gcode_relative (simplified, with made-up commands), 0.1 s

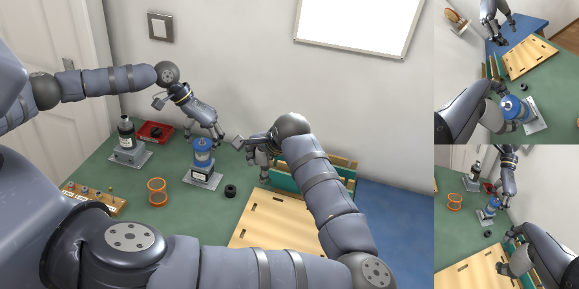R 541 -218 199, 0 0 -100, 72 69 0, 50, tips 15 14 124, 24 79 125, 6 79 125, -10 41 66, -21 39 60. L 616 -11 147, 0 1 -100, -21 98 1, 58, tips 15 -10 125, 24 -83 125, 6 -83 126, -10 -42 59, -22 -41 53. Base. Camera -116 -455 849, 68 37 -64, 49 -87 2

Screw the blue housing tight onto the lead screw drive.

T1 G91 G1 X0.0 Y0.0 Z0.0 A0.0 B0.0 C0.0 S50.3
T2 G91 G1 X-0.9 Y0.4 Z-0.2 A0.3 B0.1 C8.2 S59.0
T2 M100 (little) -0.9 -0.1 -0.6
